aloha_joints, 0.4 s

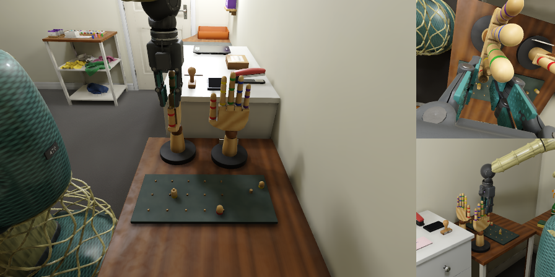R joints 161 10 40 110 -22 -62 140, 579 32 245, 1 1 -100, 100 -4 1, 26. Torso joints 422. Base. Camera 674 -525 506, 2 81 -58, 100 -1 2
[2.804, 0.166, 0.698, 1.919, -0.386, -1.083, 2.435, 0.23, 0.422, 0.000, 0.000, 0.000]

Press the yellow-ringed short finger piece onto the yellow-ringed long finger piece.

[2.835, 0.193, 0.679, 1.901, -0.379, -1.139, 2.400, 0.26, 0.422, 0.000, 0.000, 0.000]
